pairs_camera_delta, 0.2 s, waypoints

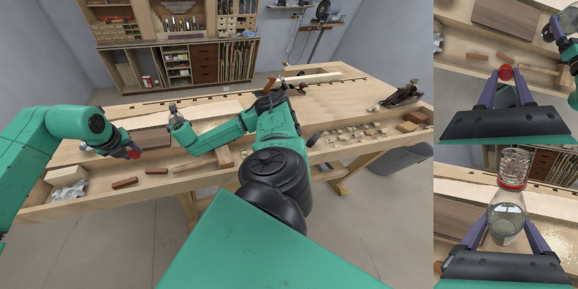R -190 -102 695, -35 -29 89, 92 -30 26, 71. L -289 31 500, -9 32 94, 83 -49 25, 33. Camera 1483, 0 -65 -76

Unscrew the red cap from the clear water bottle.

R: position x=+7 y=+3 z=+21 rotation rx=-0.6 ry=+1.3 rz=+1.5 grip=-10 | L: position x=-2 y=+27 z=+39 rotation rx=-0.1 ry=+5.5 rz=+17.1 grip=-10
